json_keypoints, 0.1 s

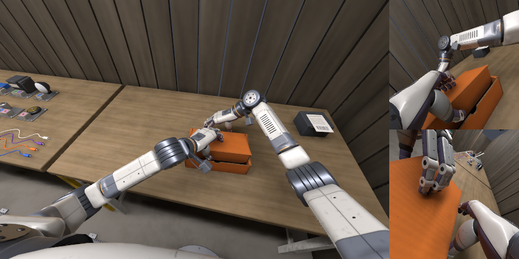R 606 -14 48, -7 7 -99, 2 100 7, 96, tips 14 -13 123, 21 107 124, 4 107 125, -13 107 121, -28 104 102. L 476 -6 109, 27 -38 -89, -83 38 -41, 63, tips 16 -7 125, 21 -85 125, 4 -85 125, -13 -86 122, -28 -88 109. Base. Camera 127 14 591, 66 11 -74, 17 -99 0
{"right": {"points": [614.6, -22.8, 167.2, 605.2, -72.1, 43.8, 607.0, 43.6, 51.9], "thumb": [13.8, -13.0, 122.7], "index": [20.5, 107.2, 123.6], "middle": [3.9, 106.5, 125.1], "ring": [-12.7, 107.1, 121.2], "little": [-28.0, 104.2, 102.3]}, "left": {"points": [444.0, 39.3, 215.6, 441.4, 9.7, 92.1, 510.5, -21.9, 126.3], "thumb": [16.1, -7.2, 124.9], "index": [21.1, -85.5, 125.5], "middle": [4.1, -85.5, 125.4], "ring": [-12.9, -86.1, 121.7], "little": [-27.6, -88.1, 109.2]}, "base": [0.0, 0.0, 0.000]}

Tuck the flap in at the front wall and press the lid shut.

{"right": {"points": [613.9, -22.4, 167.0, 604.7, -71.7, 43.5, 606.5, 44.0, 51.7], "thumb": [16.0, -13.0, 123.0], "index": [22.4, 109.5, 122.9], "middle": [4.0, 106.0, 125.6], "ring": [-12.7, 107.3, 121.2], "little": [-27.9, 104.5, 102.4]}, "left": {"points": [443.6, 38.6, 213.7, 448.6, 7.1, 93.2, 504.5, -18.8, 121.3], "thumb": [12.9, -12.5, 124.3], "index": [21.1, -84.8, 125.6], "middle": [3.9, -85.0, 125.5], "ring": [-12.8, -86.3, 121.7], "little": [-27.5, -88.4, 109.2]}, "base": [0.0, -0.1, 0.000]}
